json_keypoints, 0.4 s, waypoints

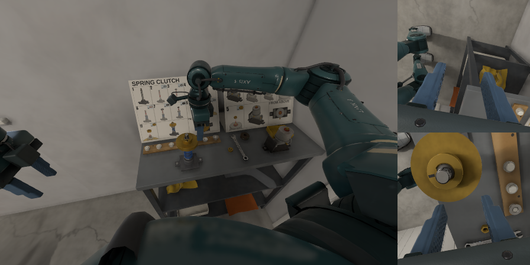R 442 -172 166, 1 1 -100, 97 -23 0, 44. L 395 260 196, -1 0 -100, 98 -19 -1, 46. Base. Camera 106 -32 502, 68 -28 -68, -39 -92 0
{"right": {"points": [441.6, -173.5, 286.0, 411.0, -164.7, 165.9, 473.8, -179.5, 166.2]}, "left": {"points": [395.7, 259.8, 315.5, 427.1, 253.9, 195.3, 362.7, 266.3, 195.7]}, "base": [0.0, 0.0, 0.000]}

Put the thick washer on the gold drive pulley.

{"right": {"points": [502.2, -275.0, 198.0, 473.9, -268.6, 77.8, 532.8, -280.5, 78.3]}, "left": {"points": [395.9, 259.8, 315.5, 427.3, 254.0, 195.3, 362.9, 266.3, 195.7]}, "base": [0.1, -0.1, 0.000]}
